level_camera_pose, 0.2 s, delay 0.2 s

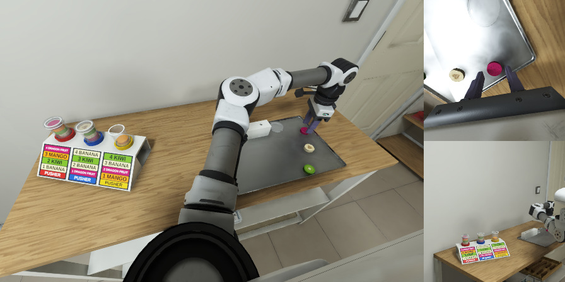R 388 466 489, 0 100 1, 15 -1 99, 46. Base. Head -15 49. Camera 507, 0 75 66, 100 0 0
R597616372500600501515499599046 B500500500 E500500

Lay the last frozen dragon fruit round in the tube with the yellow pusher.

R597620372500600501515499599043
